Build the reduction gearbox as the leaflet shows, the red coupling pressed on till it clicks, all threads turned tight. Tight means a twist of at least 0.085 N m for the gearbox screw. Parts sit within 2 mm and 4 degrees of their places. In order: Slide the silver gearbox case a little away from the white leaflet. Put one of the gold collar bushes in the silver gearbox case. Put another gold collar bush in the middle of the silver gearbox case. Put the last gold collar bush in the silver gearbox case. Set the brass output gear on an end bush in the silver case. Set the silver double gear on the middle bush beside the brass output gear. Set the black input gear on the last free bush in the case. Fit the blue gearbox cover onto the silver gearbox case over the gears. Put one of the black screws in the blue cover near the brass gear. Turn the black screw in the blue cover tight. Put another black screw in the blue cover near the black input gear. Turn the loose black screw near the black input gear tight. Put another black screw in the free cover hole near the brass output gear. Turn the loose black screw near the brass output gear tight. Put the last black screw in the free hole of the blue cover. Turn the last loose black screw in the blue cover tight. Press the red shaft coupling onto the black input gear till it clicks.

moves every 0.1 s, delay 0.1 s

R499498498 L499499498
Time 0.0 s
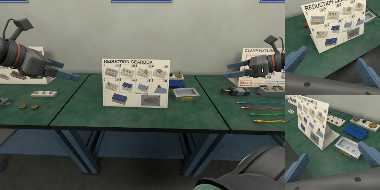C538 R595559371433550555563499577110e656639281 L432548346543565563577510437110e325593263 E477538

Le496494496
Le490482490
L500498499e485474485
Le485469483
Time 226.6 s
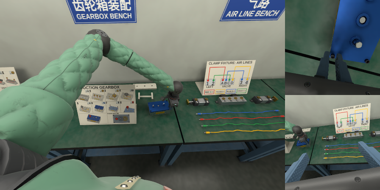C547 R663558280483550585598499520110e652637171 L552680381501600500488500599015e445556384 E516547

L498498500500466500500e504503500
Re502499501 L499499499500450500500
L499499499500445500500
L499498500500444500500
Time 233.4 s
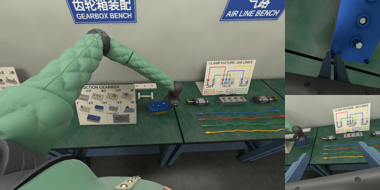C547 R663557280483550585598499520110e652637171 L552679381500600500488500599008e445556384 E516547

L499499499500500500510
L499499499500500500507
L499499500500499500500
L498499500500484500500e504501500
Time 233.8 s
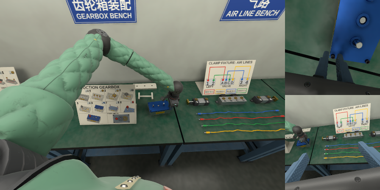C547 R663557280483550585598499520110e652637171 L552680381500600500488500599014e445556385 E516547

Re500498500 L498498499500462500500
L499498499500448500500
L500497500501444500500
L498501499500443500500
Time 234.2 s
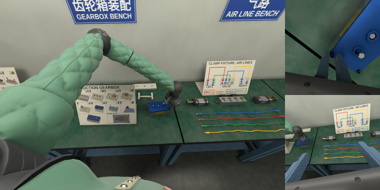C547 R663558280483550585598499520110e652638171 L552680381500600500430500572015e445557385 E516547

L499498500500444499500
L499498500500443499500
L499499499500444500500
L499499499500444500500e502510499
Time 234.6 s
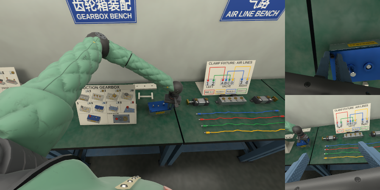C547 R663558280483550585598499520110e652637171 L552680381500600500400500499015e443560384 E516547

L499499499500444500500
L499498499500443499500e501507500
Re505501501 L498499499500444499500
L499498499500444500500
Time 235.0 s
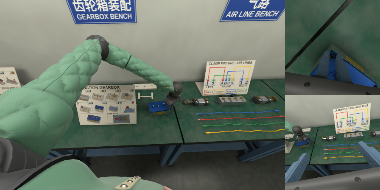C547 R663557280483550585598499520110e653637171 L551679381500600500432500427015e441561384 E516547

L500496500500444500500
L498501499500443500500
L498499499500443500500
L499499499500444500500
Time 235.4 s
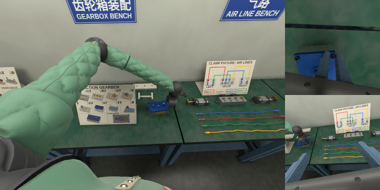C547 R663558280483550585598499520110e652637171 L551680381500600500506500400015e439566384 E516547

L499498499500444500500
L499499499500443500500e502510499
L499499499501444500500
L500498500501444500500
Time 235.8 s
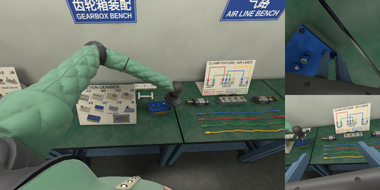C547 R663557280483550585598499520110e652637171 L552680381500600500569500428015e438568383 E516547

L499498499500443500500
L498499500500444499500
L498499499500443500500e500512498
L499499499500443500500
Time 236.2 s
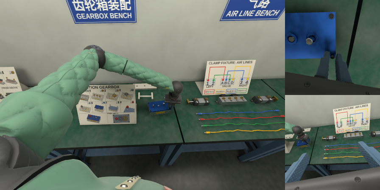C547 R663557280483550585598499520110e652637171 L551679381500600500600500501015e435573383 E516547

L500499499500442500500
L499499499500442500500
L499498500500441500500e500514497
L498499499500449500500
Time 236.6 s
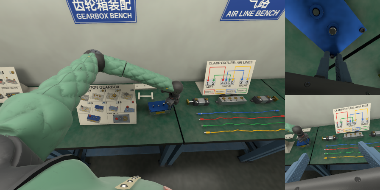C547 R663558280483550585598499520110e652637171 L552679381500600500566500575015e434578382 E516547

L499498500500472500500
L499499499
L499499499
hold
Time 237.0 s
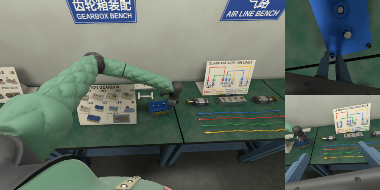C547 R663558280483550585598499520110e652637171 L552680381500600500536500593015e433581381 E516547

L499499499501500499485
hold
L498498499500500500500
hold
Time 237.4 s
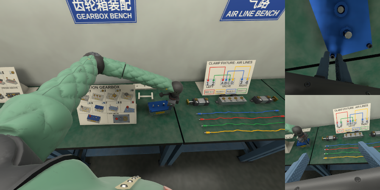C547 R663558280483550585598499520110e652637171 L552680381500600500536499593015e432581381 E516547

hold
hold
hold
hold
L499499499500509500500
